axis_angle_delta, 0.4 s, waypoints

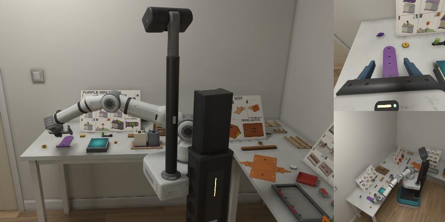R 599 582 77, 76 -23 -60, -29 -96 0, 82. Base. Camera -1054 565 711, 88 -35 -30, -37 -93 1

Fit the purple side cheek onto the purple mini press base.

position: 4.2 -1.2 -6.0; rotation: -0.01 0.02 -1.00 0.5
